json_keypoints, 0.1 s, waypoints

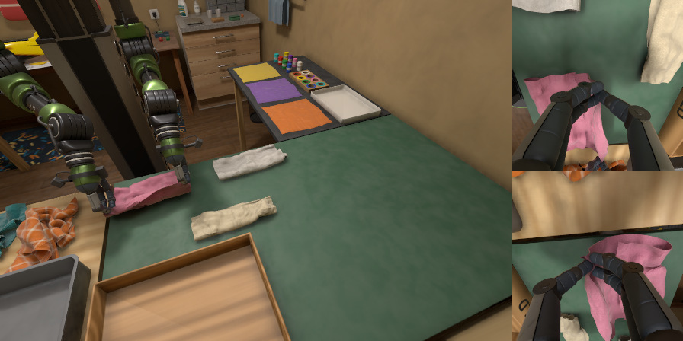R 548 45 65, 10 0 -100, -100 1 -10, 0, tips 0 -15 143, 12 -3 144, -12 -3 144. L 538 272 81, 10 0 -100, 99 -4 10, 0, tips 0 4 144, 12 0 146, -12 -3 146. Base. Camera 1090 342 600, -68 21 -70, 33 94 -4
{"right": {"points": [536.4, 44.9, 184.8, 558.0, 44.9, 66.4, 538.1, 45.1, 64.4], "thumb": [0.0, -15.2, 143.0], "index": [11.5, -2.7, 143.9], "middle": [-11.5, -2.6, 144.5]}, "left": {"points": [526.2, 271.6, 200.8, 547.7, 271.6, 82.3, 527.8, 272.4, 80.3], "thumb": [0.0, 4.0, 144.0], "index": [11.5, -0.1, 145.7], "middle": [-11.5, -3.0, 146.3]}, "base": [0.0, 0.0, 0.000]}

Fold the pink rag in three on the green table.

{"right": {"points": [514.9, 44.3, 191.1, 542.0, 44.3, 73.7, 522.2, 44.4, 70.9], "thumb": [0.0, 5.8, 132.9], "index": [11.5, -17.4, 135.5], "middle": [-11.5, -18.5, 135.1]}, "left": {"points": [505.4, 270.4, 209.9, 526.8, 270.3, 91.4, 506.9, 271.2, 89.5], "thumb": [0.0, -20.3, 128.5], "index": [11.5, 18.9, 134.6], "middle": [-11.5, 17.9, 134.1]}, "base": [0.0, 0.1, 0.000]}
